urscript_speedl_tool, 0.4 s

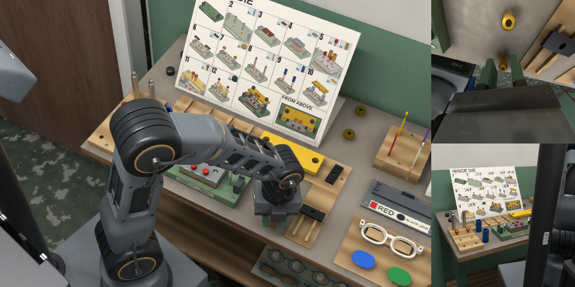R 145 1119 675, 0 100 0, 100 0 2, 28. Base. Camera 1152, 1 78 62, 100 -1 0

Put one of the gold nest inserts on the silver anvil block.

speedl(in_tool([0.000, 0.000, 0.001, 0.00, 0.00, 0.00]), a=5)
rq_move(254)
set_base([0.000, 0.000, 0.000])
